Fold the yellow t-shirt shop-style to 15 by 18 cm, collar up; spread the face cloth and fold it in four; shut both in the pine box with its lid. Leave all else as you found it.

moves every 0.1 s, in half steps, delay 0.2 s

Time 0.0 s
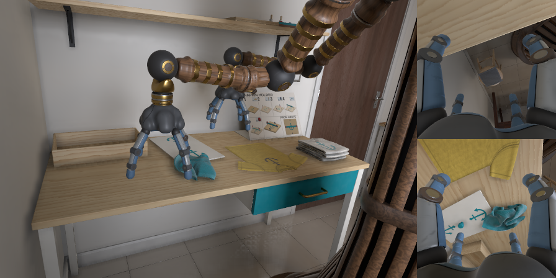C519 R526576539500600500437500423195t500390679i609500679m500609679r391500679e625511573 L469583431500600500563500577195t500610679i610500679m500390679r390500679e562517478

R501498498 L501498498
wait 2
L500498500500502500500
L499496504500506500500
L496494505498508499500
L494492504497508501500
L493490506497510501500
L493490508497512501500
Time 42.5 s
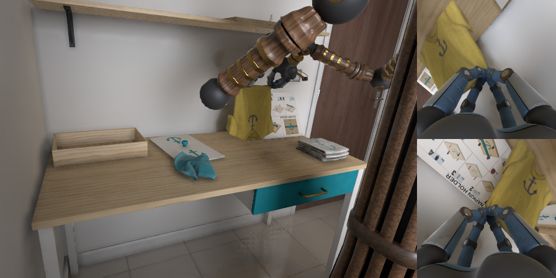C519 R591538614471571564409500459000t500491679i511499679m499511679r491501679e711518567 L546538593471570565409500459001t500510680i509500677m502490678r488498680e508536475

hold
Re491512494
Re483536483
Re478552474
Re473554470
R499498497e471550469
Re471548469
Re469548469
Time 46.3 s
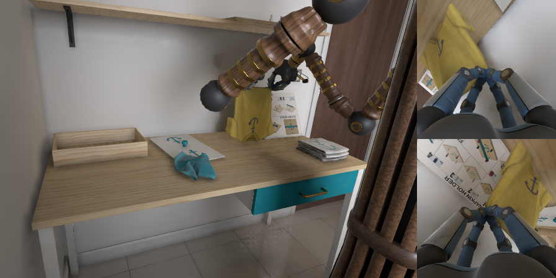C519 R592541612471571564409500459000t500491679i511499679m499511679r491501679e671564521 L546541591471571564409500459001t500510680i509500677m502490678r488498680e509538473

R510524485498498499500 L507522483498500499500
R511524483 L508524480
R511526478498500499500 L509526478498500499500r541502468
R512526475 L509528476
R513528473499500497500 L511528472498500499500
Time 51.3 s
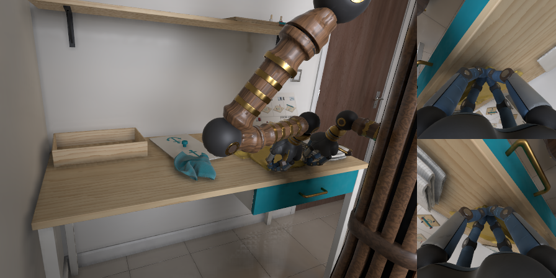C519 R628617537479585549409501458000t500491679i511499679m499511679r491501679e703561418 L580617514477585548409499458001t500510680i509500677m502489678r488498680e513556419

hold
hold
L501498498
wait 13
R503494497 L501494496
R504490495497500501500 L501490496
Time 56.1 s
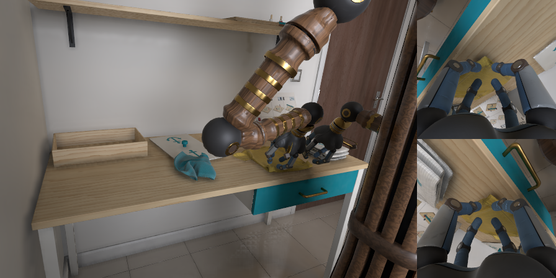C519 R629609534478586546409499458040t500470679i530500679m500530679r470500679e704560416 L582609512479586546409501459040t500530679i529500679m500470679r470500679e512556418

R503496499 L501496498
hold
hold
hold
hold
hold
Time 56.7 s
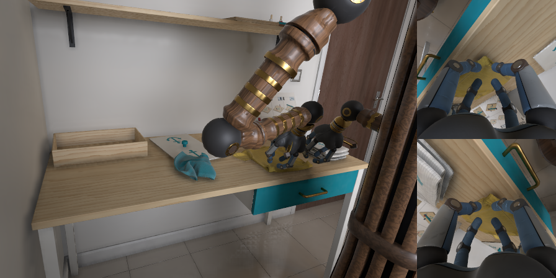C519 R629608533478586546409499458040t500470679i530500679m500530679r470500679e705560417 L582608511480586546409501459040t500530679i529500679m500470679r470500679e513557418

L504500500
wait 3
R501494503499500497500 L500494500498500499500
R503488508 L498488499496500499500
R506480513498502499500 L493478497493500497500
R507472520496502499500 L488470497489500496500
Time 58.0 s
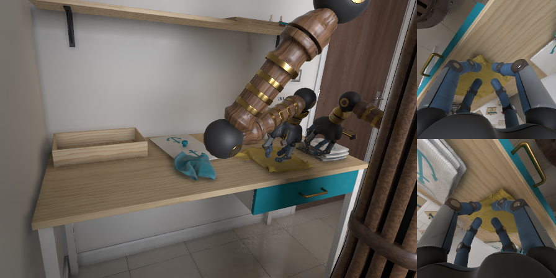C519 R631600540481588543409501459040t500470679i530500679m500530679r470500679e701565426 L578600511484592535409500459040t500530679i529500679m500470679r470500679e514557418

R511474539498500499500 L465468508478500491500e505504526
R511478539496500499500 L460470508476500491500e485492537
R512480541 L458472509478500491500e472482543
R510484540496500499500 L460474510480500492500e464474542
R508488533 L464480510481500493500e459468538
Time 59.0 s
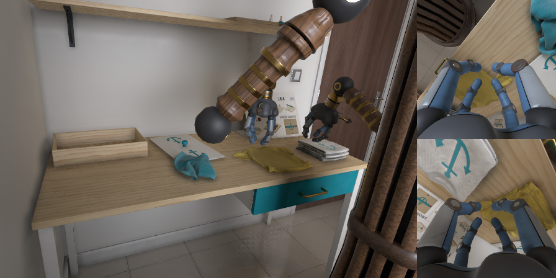C519 R635591559483591538409500458040t500470679i530500679m500530679r470500679e691574449 L560587514500600500409500458040t500530679i529500679m500470679r470500679e506551432

hold
hold
R501498498
R496496500
R488494504499500504500
R481492505500500506500
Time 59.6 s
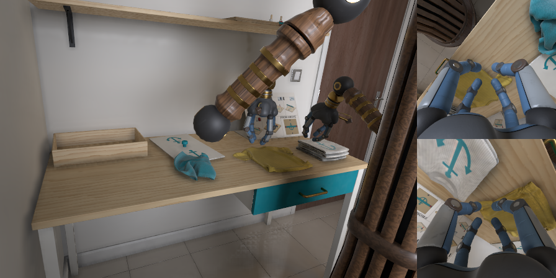C519 R635591559483591538409500459040t500470679i530500679m500530679r470500679e690574450 L559587514500600500409500458040t500530679i529500679m500470679r470500679e506551432

R473488509500498506500e485504518
R468484511499498508500e480504524
R464482514501498509500e482506529
R457478516500498511500e484506535
R453474516499496513500e481504542
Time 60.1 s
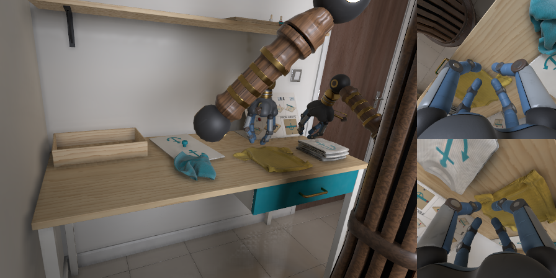C519 R628588562478590537409495458040t500470679i530500679m500530679r470500679e687575455 L560587514500600500409500458040t500530679i529500679m500470679r470500679e506551432

R451472520499496513500e482504547
R450470519499496513500e482504551
R449466521499494513500e484502556
R451464522500494511500e487500560
R451464522500492511500
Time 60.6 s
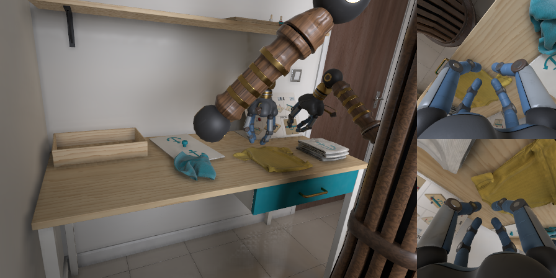C519 R614581566468587536412486455040t500470679i530500679m500530679r470500679e682576466 L559587514500600500409500458040t500530679i529500679m500470679r470500679e506551432

R453464520498492510500
R458466520499492508500
R463468518500492506500e503492570
R470472516499492504500e511490575
R475474520497492501500e520486585
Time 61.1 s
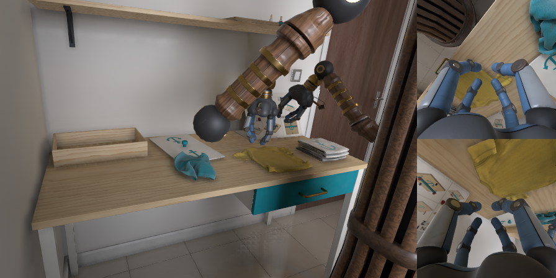C519 R600572572458585533416478450040t500470679i530500679m500530679r470500679e679576484 L559587514500600500409500458040t500530679i529500679m500470679r470500679e506551432

R485482518496492499500e522482580
R492490514495492496500e527482573
R500496511496492494500e534478573
R505498509494494493500e539476569
R508496501494496493500e542474568
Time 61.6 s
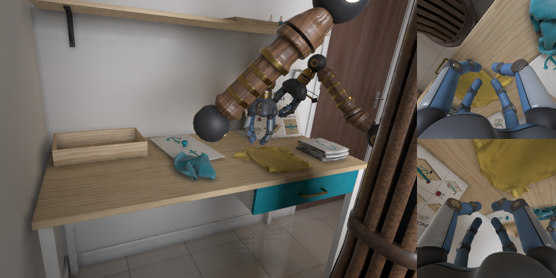C519 R593567577457586527420478445040t500470679i530500679m500530679r470500679e684572504 L559587514500600500409500458040t500530679i529500679m500470679r470500679e506551432

R509494493494498493500e546472563
R514496486494498493500e549470560
R522502483492500493500e552468555
R527510480490500492500e553466551
R534516479491500490500e555464547
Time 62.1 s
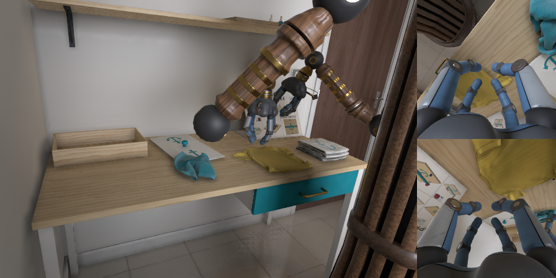C519 R595566577463590522420481443040t500470679i530500679m500530679r470500679e695565521 L560587514500600500409500458040t500530679i529500679m500470679r470500679e506551432

R541522477490502487500e555464541
R546526477488504487500e552464538
R550528477489504485500e551464533
R552528477489504485500e549464528
R554528476489506485500e546464525
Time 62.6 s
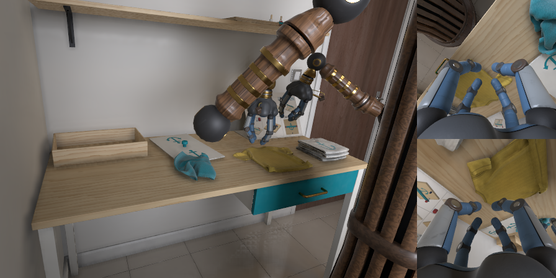C519 R605572571473595515417485447040t500470679i530500679m500530679r470500679e711556532 L560587514500600500409500458040t500530679i529500679m500470679r470500679e506551432

R554528476489506485500e543468521
R554526478489506485500e540470518
R551524479491506486500e535472514
R549522480492506488500e532474511
R544518481492504488500e527478508
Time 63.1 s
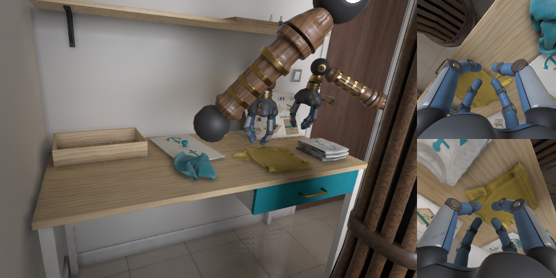C519 R621581565488599507412492453040t500470679i530500679m500530679r470500679e725547537 L560587514500600500409500458040t500530679i529500679m500470679r470500679e506551432

R538514485494504489500e520482508
R531512486495504491500e517484507
R524510488494504493500e513488505
R516506491e507492505
R509502495499500497500
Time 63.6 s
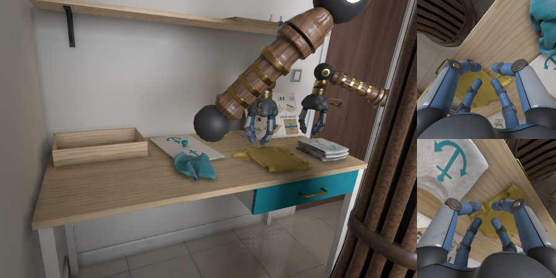C519 R633586560498600502410499457040t500470679i530500679m500530679r470500679e733542538 L560587514500600500409500458040t500530679i529500679m500470679r470500679e506551432

hold
hold
hold
hold
hold
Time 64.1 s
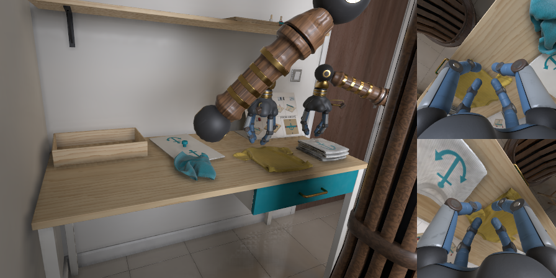C519 R635587559500600500409500458040t500470679i530500679m500530679r470500679e734541539 L560587514500600500409500458040t500530679i529500679m500470679r470500679e506551432

hold
R500498496
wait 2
R501500498
Lt500505502i508500503m500495502r493500503
Lt500526507i530500508m500474507r464500508
Lt500549506i570500503m500446506r420500499
Lt500560500i591500487m500432499r400500479
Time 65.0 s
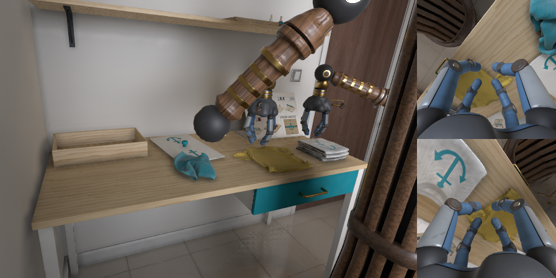C519 R635587559500600500409500458040t500470679i530500679m500530679r470500679e734541539 L560587514500600500409500458046t500533681i534500681m500467680r466500681e506551432

Lt500550494i582500473m500445493r428500476
Lt500532493r464500481
Lt500517495i522500485r485500489
Li510500492r490500492
Lr493500494
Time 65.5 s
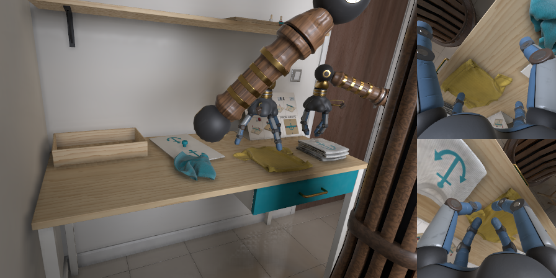C519 R635587559500600500409500458040t500470679i530500679m500530679r470500679e734541539 L560587514500600500409500458194t500607680i639500663m500393680r363500664e506551432

Lt500499500
Rt500493502i510500504m500506502r490500503
Rt500471507i543500508m500528507r464500508
Rt500446506i572500502m500556505r423500501
Rt500441500i590500484m500568498r404500481
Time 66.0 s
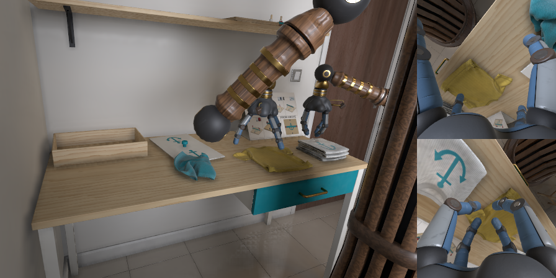C519 R635587559500600500409500458048t500466681i535500681m500534680r465500681e734541539 L560587514500600500409500458195t500610679i645500658m500391679r354500658e506551432

Rt500450493i576500471m500553493r430500478
Ri546500475r464500481
Rt500487496r484500489
Ri508500494r488500490
hold
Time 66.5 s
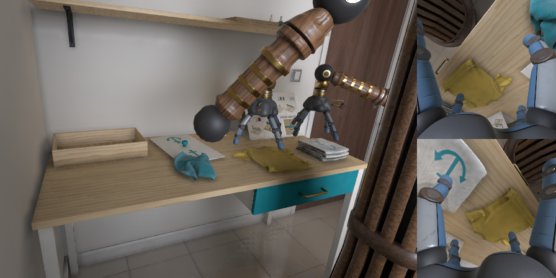C519 R635587559500600500409500458195t500392680i641500661m500608680r365500666e734541539 L560587514500600500409500458195t500610679i645500658m500391679r354500658e506551432

Rt500504500m500499500 Lt500498500m500502500
Rt500510500m500493500r496500496e499492508 Lt500492500m500507500e494492504
Rt500512500m500489500e503484514 Lt500488500m500512500e486486508
Rt500510499m500489499 Lt500489500m500511500
Rt500507499m500490499 L501500498t500492500m500511500
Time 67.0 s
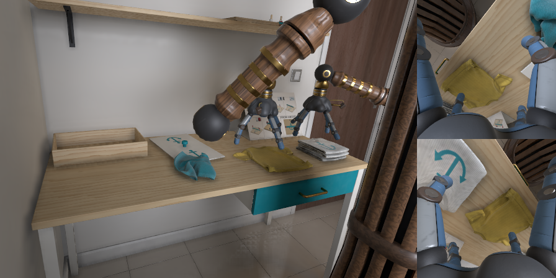C519 R635587559500600500409500458187t500398679i644500659m500604680r359500662e734540539 L560587514500600500409500458189t500605679i645500658m500396679r354500658e505550432

Rt500505500m500489500 Lt500494500m500511500
Rt500505500m500488500 Lt500495500m500511500
Rt500506500m500488500 Lt500494500m500511500
Rt500507500m500488500 Lt500493500m500511500
Rt500508500m500488500 Lt500492500m500511500
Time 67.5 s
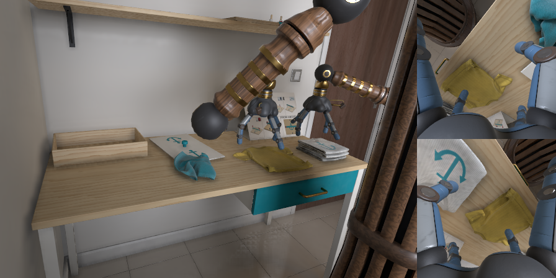C519 R635587559500600500409500458157t500409679i644500659m500586679r359500662e735539540 L560587514500600500409500458158t500591679i645500658m500414679r354500658e504549432

Rt500508500m500488500 Lt500492500m500511500
Rt500508500m500488500 Lt500492500m500512500
Rt500508500m500488500 Lt500492500m500512500
Rt500508500m500488500 Lt500492500m500512500
Rt500508500m500488500 Lt500492500m500512500
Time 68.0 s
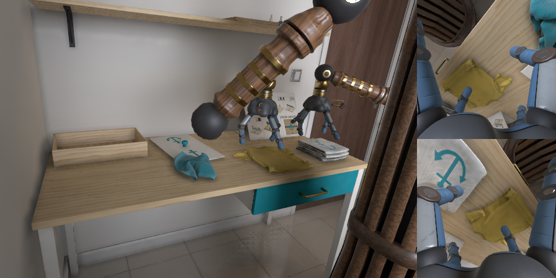C519 R635587559500600500409500458127t500422679i644500659m500568679r359500662e735539540 L560587514500600500409500458128t500579679i645500658m500431679r354500658e504549432

Rt500510500m500488500 Lt500491500m500512500
Rt500512500m500488500 Lt500489500m500513500
Rt500512500m500488500 Lt500488500m500513500
Rt500512500m500488500 Lt500488500m500513500
Rt500512500m500488500 Lt500487500m500513500
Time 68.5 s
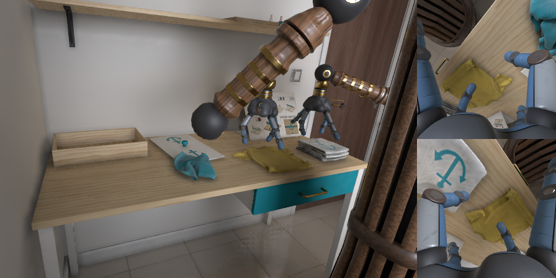C519 R635587559500600500409500458093t500437679i644500659m500550679r359500662e735539540 L560587514500600500409500458095t500564679i645500658m500449679r354500658e504549432

Rt500512500m500488500 Lt500487500m500513500
Rt500512500m500487500 Lt500487500m500513500
Rt500512500m500487500 Lt500487500m500512500
Rt500512500m500494500 Lt500487499m500507499
Rt500512500m500495500 Lt500487500m500505499
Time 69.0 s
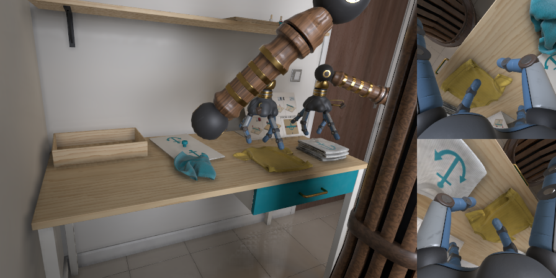C519 R635587559500600500409500458056t500457679i644500659m500532679r359500662e735539540 L560587514500600500409500458055t500544679i645500658m500468680r354500658e504549432

Rt500512500 Lt500488500
Rt500504498i501500499m500490496r495500496 Lt500497498i499500501m500509496r501500501
Rt500501500i502500498m500499500r495500495 Lt500499500i501500500m500501500r499500500
Rt500501499i502500498m500498499 Lt500497499m500502499r500501500
R500498496t500510497i499500500m500491495r499500499e500490511 Lt500489496i496500503m500510495r504500504e491490507
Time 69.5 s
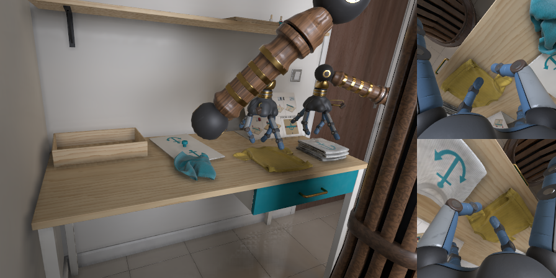C519 R635587559500600500409500458031t500472678i644500659m500522678r358500661e735539540 L560587514500600500409500458030t500528678i645500658m500478677r354500658e504549432

Rt500500501i502500498m500502500r495500496e503480519 L503500499t500500501i499500500m500498501r501500500e483482511
R498500495t500498501m500502501e503478519 L503502499t500501501m500499501r498500498e482480512
R498500493t500502499i503500497m500497499r497500497e502480518 L504502500t500497499i502500498m500505498r501500500e482482512
R499500491t500500501i504500496m500502501r497500497e503480519 L505502498t500500501i508500493m500496502r498500498e484482513
R497500490t500504498i503500498m500496498r499500499e502480518 L505502498e484482513
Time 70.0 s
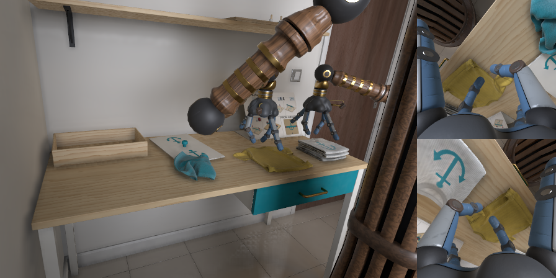C519 R634587558500600500409500458029t500473678i642500661m500522677r357500660e736536543 L560587514500600500409500458026t500525678i640500663m500479677r355500659e501546434

R497500490t500499501i505500496m500506502r495500496e500480517 L507502498i505500496e486482514
R498500489t500500501i505500496m500505502e500480517 L507504498i501500498e486482514
R496502488e500480517 L509504499e487482516
R496502488e498482516 L509504499i501500499e487482516
R495502485e496490511 L509506499e489484517
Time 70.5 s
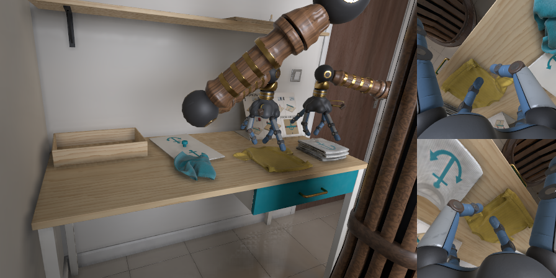C519 R634588556500600500409500458028t500475679i645500658m500524678r355500658e737530548 L562589514500600500409500458029t500525679i645500658m500476679r354500657e497542437

R496502483i502500498 L511508500e489484517
R496502483 L511508500e491482518
R495504485 L511506500e491484518
R495504485i503500497 L511508500e491484518
R495504485 L511508500e493484519
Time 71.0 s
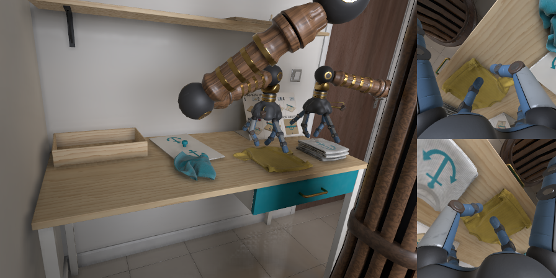C519 R632589553500600500409500458030t500475679i644500660m500525679r354500657e736528550 L565591515500600500409500458029t500525679i646500657m500476679r354500657e493537441

R495506485 L511508500e493482519
R495506485 L511508500e493484519
R495506485 L511508500e496490516
R497506486 L511508500e503500510
R497506486 L511508500
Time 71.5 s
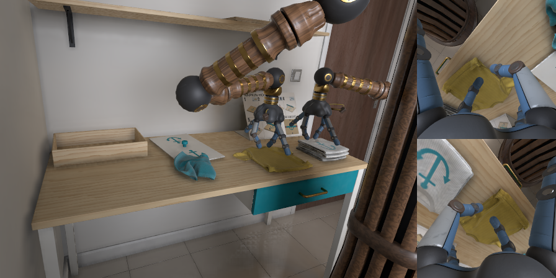C519 R631591549500600500409500458030t500475679i644500660m500525679r354500657e735530549 L568593515500600500409500458029t500525679i646500657m500476679r354500657e491532446

R496506488500502500500 L509508499
R496506488 L509510499
R496506488 L508510501
R497506490 L508508501
R497506490 L508508501
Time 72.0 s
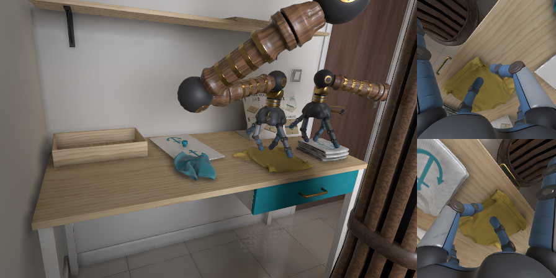C519 R630593546500600500409500459030t500475679i644500660m500525679r354500657e734532548 L570596516500600500409500458029t500525679i646500657m500476679r354500657e492533447

R497508490 L506508500
R497508492 L507508498
R498508493 L507510498
R498508493 L506510500
R498508493 L506510500
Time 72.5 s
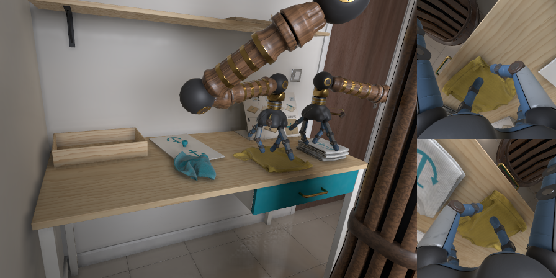C519 R629595544500600500409500459030t500475679i644500660m500525679r354500657e733533548 L572599517500600500409500458029t500525679i646500657m500476679r354500657e494535449

R497510492 L506510500
R497510492 L506508500
R499510491 L506508500
R498510493 L506510500
R498510493 L507510498
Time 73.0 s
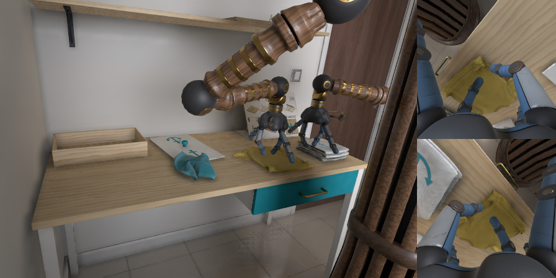C519 R628598543500600500409500459030t500475679i644500660m500525679r354500657e732534547 L574602517500600500409500458029t500525679i646500657m500476679r354500657e495536449

R498512493 L504510500
R498512493 L504510500
R498512493 L504510500
R498512495 L504508500
R500514496 L504508500
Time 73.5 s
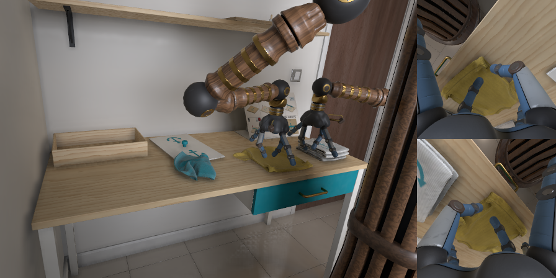C519 R628601541500600500409500459030t500475679i644500660m500525679r354500657e732535546 L575605518500600500409500458029t500525679i646500657m500476679r354500657e496537450

R500514496 L504510500
R498514495 L504512500
R498514493 L504510500
R498514493 L504510500
R500512496 L504508500
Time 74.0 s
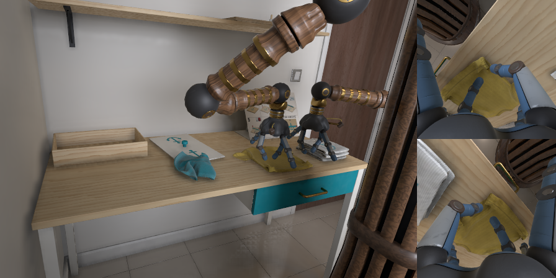C519 R627606540500600500409500459030t500475679i644500660m500525679r354500657e731537545 L576608518500600500409500458029t500525679i646500657m500476679r354500657e497538450

R499512497 L503508499
R501512498 L503508499
R501510496 L503506499
R500508496 L503506499
R499508497 L501506498
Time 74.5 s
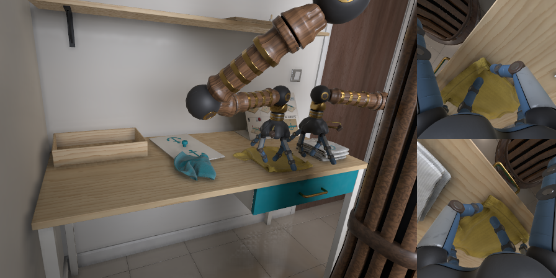C519 R627610540500600500409500459030t500475679i644500660m500525679r354500657e731538544 L577611518500600500409500458029t500525679i646500657m500476679r354500657e498539451

R501508498 L501504498
R501506498 L501504498
R501504498
R501504498 L501502498
R501504498 L501502498
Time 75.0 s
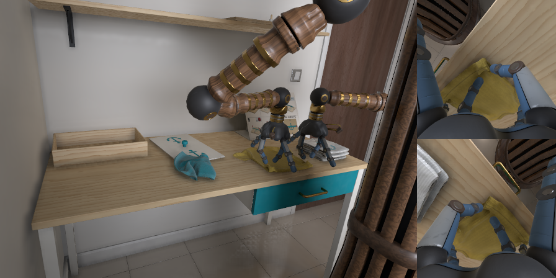C519 R627612539500600500409500459030t500475679i644500660m500525679r354500657e731538544 L577612519500600500409500458029t500525679i646500657m500476679r354500657e499540451

hold
hold
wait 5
R501504498 L499504497
R501508498 L501508496
R499514497 L501512496502502501500
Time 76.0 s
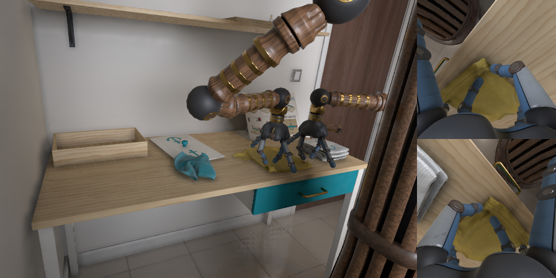C519 R627613539500600500409500459030t500475679i644500660m500525679r354500657e731538544 L578613519500600500409500458029t500525679i646500657m500476679r354500657e499540451

R500516496 L501516496
R501518496500498500500 L501518498
R501518496 L503516497
R501514498 L503514497
R501508498 L501510496
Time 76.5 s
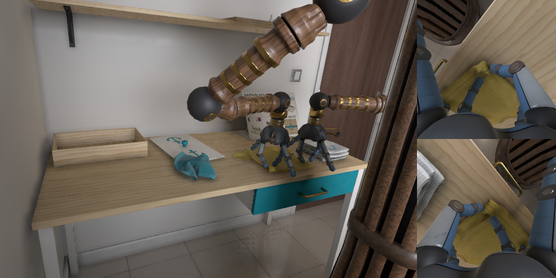C519 R627617539500600500409500458030t500475679i644500660m500525679r354500657e731539543 L578617518500600500409500459029t500525679i646500657m500476679r354500657e499541450

hold
hold
hold
R501500498t500505500i502500498m500496500 Lt500494500m500505500
hold
Rt500505500m500495500 Lt500494500m500505500
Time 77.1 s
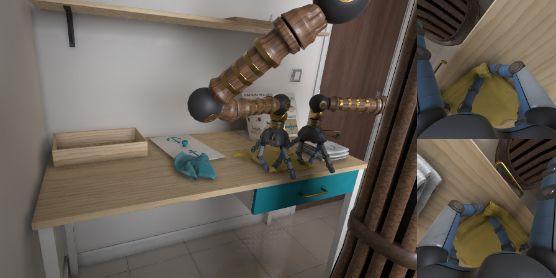C519 R627619539500600500409500458029t500476679i644500660m500525679r354500657e731539543 L578619518500600500409500459029t500525679i646500657m500476679r354500657e500541450

Rt500505500m500495500 Lt500494500m500506500
Rt500505500m500495500 Lt500494500m500506500
Rt500506500m500495500 Lt500494500m500506500
Rt500506500m500495500 Lt500494499m500506499
Rt500506500m500495500 Lt500494499m500506499
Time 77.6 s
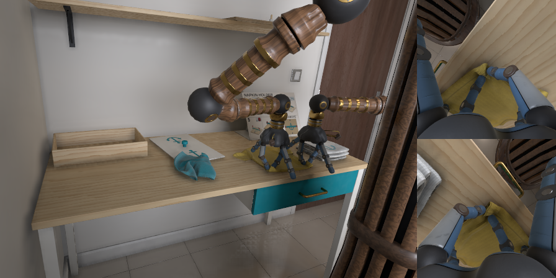C519 R627619539500600500409500458014t500484679i643500661m500518679r354500657e731539543 L578619518500600500409500459010t500514679i646500657m500484679r354500657e500541450

Rt500506500m500494500 Lt500494500m500506500
Rt500506500m500494500 Lt500495500m500506500
Rt500507500m500494499 Lt500494500m500508501
Rt500507500m500491501 Lt500492499m500510499
Lt500485491i497500503m500521487r503500503
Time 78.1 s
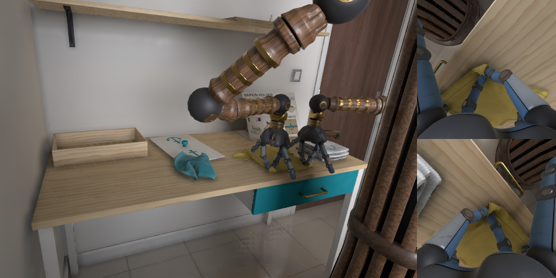C519 R627619539500600500409500458001t500492681i643500661m500512681r354500657e731539543 L578619518500600500409500459001t500509681i646500657m500488682r354500657e500541450

Rt500517492i502500498m500479487r503500502 Lt500473483i493500506m500538475r505500505
Rt500530483i498500501m500465474r506500505 Lt500465476i493500506m500549463r508500506
Rt500538476i494500505m500454462r508500506 Lt500466478i492500506r508500506
Ri493500505m500452463r508500506 Li492500506r508500506
Ri494500504r508500506 Li492500506r508500505
